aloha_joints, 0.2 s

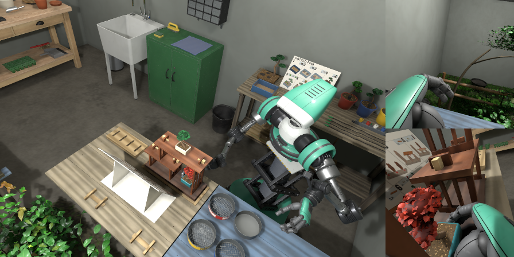R joints 51 9 -45 82 -16 -72 125, 707 -46 874, 70 40 -59, 49 -87 -1, 67, tips 14 5 125, 23 86 126, 7 86 125, -9 41 57, -21 38 54. L joints 25 73 23 118 44 -73 88, 542 455 1200, 79 -20 -58, -45 -84 -31, 58, tips 15 -10 124, 23 -84 125, 6 -83 125, -10 -40 66, -21 -39 59. Torso joints 202. Base. Camera 1118 699 2112, -34 -64 -69, -91 40 9
[0.433, 1.277, 0.408, 2.066, 0.763, -1.276, 1.534, 0.61, 0.015, -0.010, 0.124, 0.023, -0.084, 0.125, 0.006, -0.083, 0.125, -0.010, -0.040, 0.066, -0.021, -0.039, 0.059, 0.896, 0.164, -0.781, 1.438, -0.285, -1.250, 2.188, 0.69, 0.014, 0.005, 0.125, 0.023, 0.086, 0.126, 0.007, 0.086, 0.125, -0.009, 0.041, 0.057, -0.021, 0.038, 0.054, 0.202, 0.000, 0.000, 0.000]

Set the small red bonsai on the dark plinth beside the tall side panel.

[0.434, 1.278, 0.407, 2.065, 0.763, -1.275, 1.535, 0.61, 0.015, -0.010, 0.124, 0.023, -0.084, 0.125, 0.006, -0.084, 0.126, -0.011, -0.040, 0.066, -0.021, -0.039, 0.059, 0.896, 0.163, -0.782, 1.434, -0.287, -1.248, 2.189, 0.71, 0.014, 0.003, 0.125, 0.024, 0.087, 0.126, 0.007, 0.087, 0.125, -0.010, 0.041, 0.056, -0.021, 0.038, 0.054, 0.202, 0.000, 0.000, 0.000]
